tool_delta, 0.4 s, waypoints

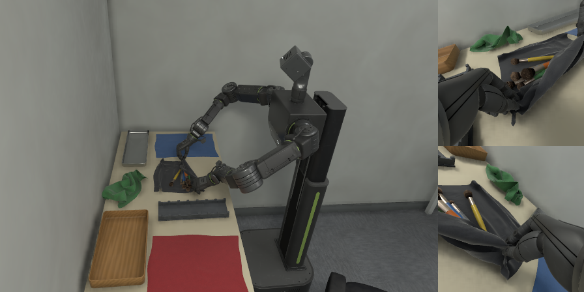R -124 1020 1497, -2 99 -15, -94 -7 -34, 0, tips 13 35 105, 19 43 106, 4 37 105, -10 38 102, -23 40 92. L -23 1043 1293, -7 89 45, 99 0 15, 0, tips 12 -35 105, 18 -45 106, 2 -43 106, -11 -38 102, -23 -40 92. Base. Camera 1069, 4 52 85, 100 -7 0

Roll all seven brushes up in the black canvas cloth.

R499499493t504530483i497481491m501492495r500500500l500500500 L509495489501490497500t505468483i497519491m503510494r500500500l500500500 B500500500
